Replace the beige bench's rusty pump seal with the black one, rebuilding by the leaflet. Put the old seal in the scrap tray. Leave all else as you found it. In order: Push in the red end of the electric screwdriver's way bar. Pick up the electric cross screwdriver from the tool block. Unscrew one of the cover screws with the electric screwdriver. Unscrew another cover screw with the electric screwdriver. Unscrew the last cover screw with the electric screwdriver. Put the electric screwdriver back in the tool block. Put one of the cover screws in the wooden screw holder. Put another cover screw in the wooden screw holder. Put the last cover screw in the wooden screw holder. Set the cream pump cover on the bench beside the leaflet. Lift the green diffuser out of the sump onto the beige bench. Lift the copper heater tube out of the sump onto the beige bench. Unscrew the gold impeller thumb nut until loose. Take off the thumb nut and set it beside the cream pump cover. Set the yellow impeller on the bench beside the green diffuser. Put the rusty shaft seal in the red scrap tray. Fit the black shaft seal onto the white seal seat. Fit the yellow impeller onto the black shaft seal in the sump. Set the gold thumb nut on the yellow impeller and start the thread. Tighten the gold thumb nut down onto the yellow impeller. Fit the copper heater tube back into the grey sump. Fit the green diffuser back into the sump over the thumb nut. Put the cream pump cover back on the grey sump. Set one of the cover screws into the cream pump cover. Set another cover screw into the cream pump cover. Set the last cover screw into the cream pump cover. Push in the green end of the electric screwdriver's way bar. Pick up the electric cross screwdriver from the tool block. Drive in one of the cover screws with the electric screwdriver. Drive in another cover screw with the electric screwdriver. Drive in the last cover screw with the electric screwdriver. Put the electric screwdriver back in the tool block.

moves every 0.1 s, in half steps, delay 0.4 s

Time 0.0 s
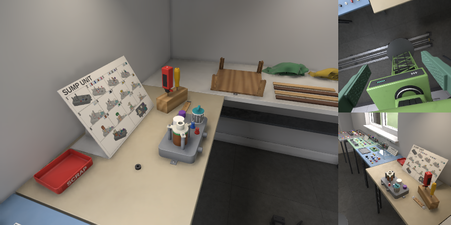C532 R561501314500600500537500593104e629348287

hold
R500504500
R500512500e500514500
R500526500e503528500
R500536500e503538500
R500546500e496540502
R500552500e489542504
R500546500e493540502
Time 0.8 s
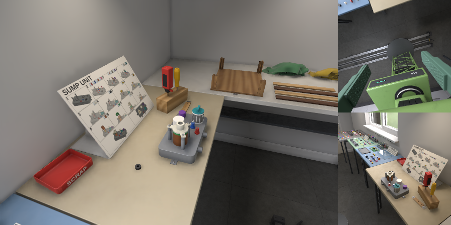C532 R561503314500600500537500593104e629349287

R500540500e500540500
R500538500e503540500
R500540500e501540498
R500540500e500540500
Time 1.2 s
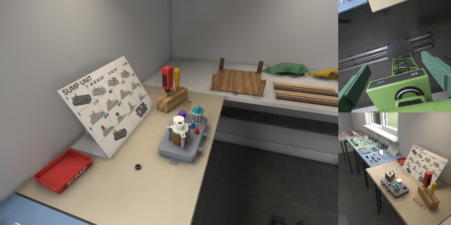C532 R561514314500600500537500593104e627358288

R500540500e500540500
R500538500e503540500
R500538500e501540498
R500538500e500540500
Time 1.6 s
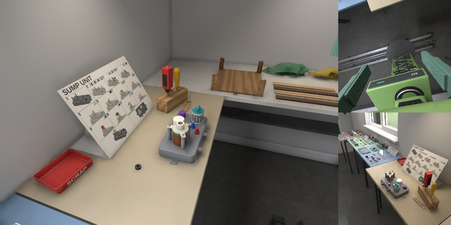C532 R561523314500600500537500593104e627367288

R500538500e500540500
R500538500e500540500
R500534500e507540498
R500522500e515536494
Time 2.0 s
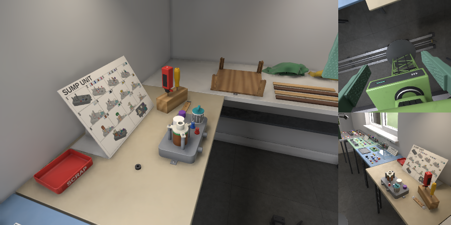C532 R561531314500600500537500593104e627376288

R500508500e511518496
R500502500
hold
hold
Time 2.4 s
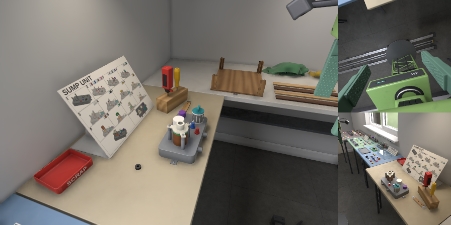C532 R561539314500600500537500593104e628385288

hold
hold
B500500492
B500500478
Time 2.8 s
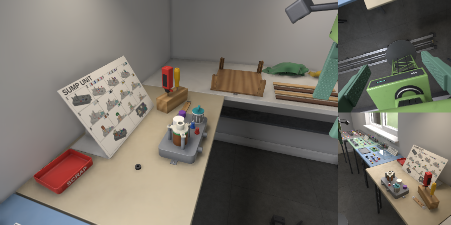C532 R561540314500600500537500593104e629387287

B500500461
B500500448
B500500439
B500500434
B500500434
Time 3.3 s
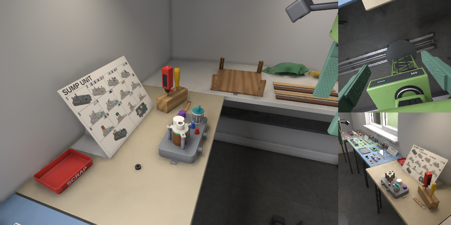C532 R562540316500600500540500592104e629387288

B500500440
B500500449
B500500462
B500500478
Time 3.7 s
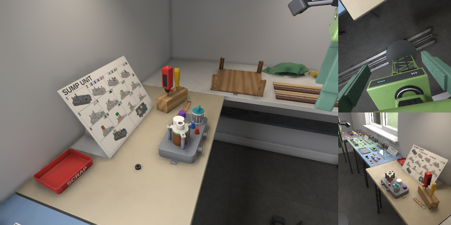C532 R570540332500600500555500583104e631387292

hold
hold
R485506516500496500500 B500500500
R468514538500490500500
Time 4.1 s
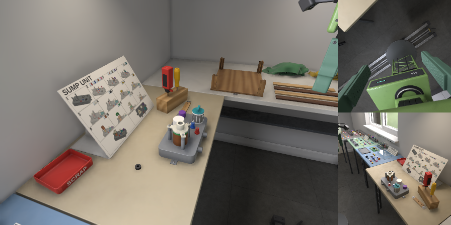C532 R580540345500600500568500573104e634387295

R449524559500484500500
R439528569500480500500
R434530575500480500500
R431530576500480500500
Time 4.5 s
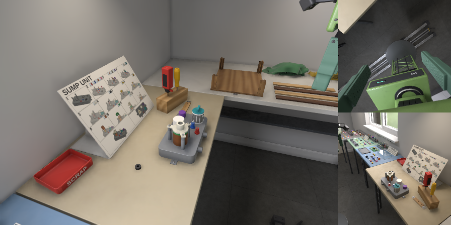C532 R580540347500600500568500573104e632387297

R432528574502478501500
R434528575502478501500
R433530577502480501500
R433530577502480501500
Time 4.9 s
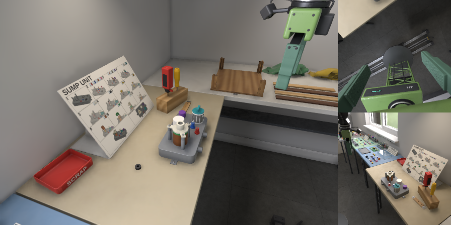C532 R567546362500600499557500582104e617390313

R434530575502478501500
R434530575500478500500
R434530575500480500500
R433530577502480501500
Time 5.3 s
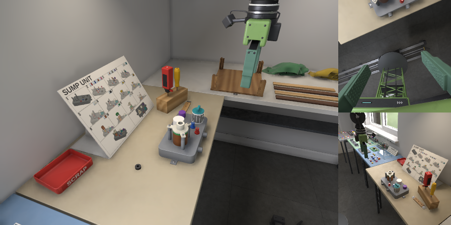C532 R552552379500600499543500590104e601397330

R434528575502478501500
R434528575502478501500
R434530575502480501500
R436528572502480501500
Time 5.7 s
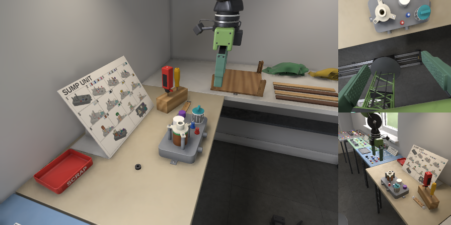C532 R537559396500600499528501596104e587405344

R447522558502484501500
R464516540502490501500
R482506519502494501500
R494502505
